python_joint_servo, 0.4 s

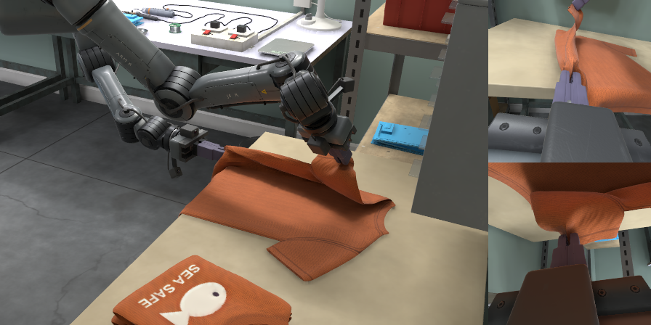R joints 39 8 45 83 58 -107 48, 551 -545 866, 60 23 -76, -50 85 -14, 3. L joints 15 -7 -83 70 32 3 18, 366 -310 774, 64 -77 1, -77 -64 -1, 3. Torso joints 340. Base. Camera 25 -1396 1366, 30 83 -47, 95 -32 4
right.servo_j([0.682, 0.135, 0.787, 1.452, 1.008, -1.862, 0.830])
right.gripper.move(0.003)
left.servo_j([0.263, -0.114, -1.456, 1.221, 0.555, 0.047, 0.312])
left.gripper.move(0.003)
torso.move(0.340)
base.move(0.000, 0.000, 0.000)

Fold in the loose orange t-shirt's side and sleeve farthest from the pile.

right.servo_j([0.741, 0.096, 1.038, 1.445, 1.028, -1.798, 0.718])
left.servo_j([0.260, -0.132, -1.463, 1.179, 0.540, 0.076, 0.322])
left.gripper.move(0.002)
